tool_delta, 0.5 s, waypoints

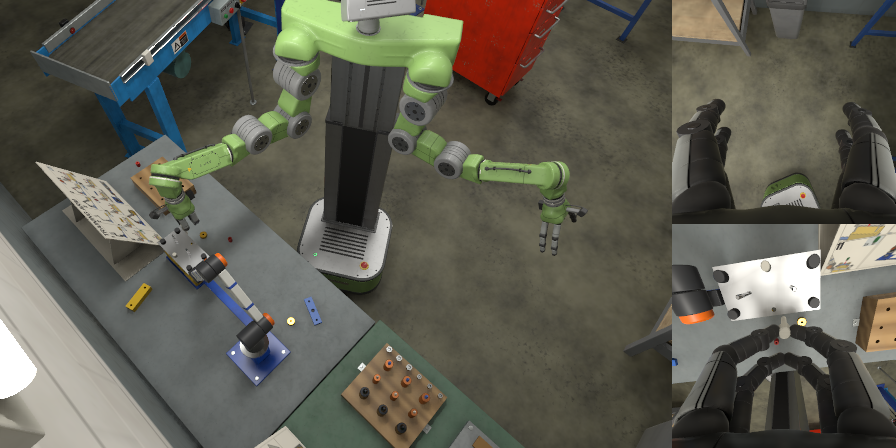R -438 1286 754, 0 100 1, -65 -1 76, 8, tips 19 -11 146, 18 13 146, -18 5 145, -18 -5 145. L 764 1244 712, 42 87 -27, -61 5 -79, 126, tips 18 74 147, 18 -74 147, -18 -74 147, -18 74 147. Base. Camera 1505, 3 86 51, 100 -4 0

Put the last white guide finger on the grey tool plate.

R505482516501500500492t500515493i500477489m500481489r500519489 L500500500500499500500i500500500 B500500500
